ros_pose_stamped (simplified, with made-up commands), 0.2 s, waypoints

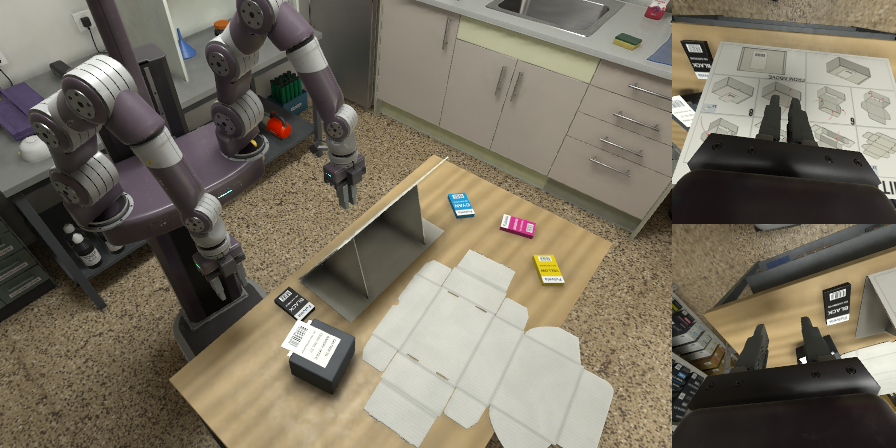R 357 -43 151, 14 1 -99, -4 100 0, 47. L 357 306 207, 13 -1 -99, -4 100 -1, 15. Base. Camera 959 -200 993, -53 41 -74, 62 78 -1
right_pose: {position: {x: 0.3572, y: -0.0427, z: 0.1508}, orientation: {x: -0.021, y: 0.997, z: 0.001, w: 0.070}}
right_gripper: {position: 0.0470}
left_pose: {position: {x: 0.3569, y: 0.3057, z: 0.2075}, orientation: {x: -0.021, y: 0.998, z: -0.005, w: 0.065}}
left_gripper: {position: 0.0147}
base: {forward: 0.0000, left: 0.0000, turn_left: 0.000}

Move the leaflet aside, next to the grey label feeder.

right_pose: {position: {x: 0.3812, y: 0.0232, z: 0.1658}, orientation: {x: -0.034, y: 0.994, z: 0.010, w: 0.099}}
right_gripper: {position: 0.0230}
left_pose: {position: {x: 0.3467, y: 0.4132, z: 0.2019}, orientation: {x: -0.029, y: 0.995, z: 0.003, w: 0.094}}
left_gripper: {position: 0.0000}
base: {forward: 0.0002, left: 0.0004, turn_left: -0.001}
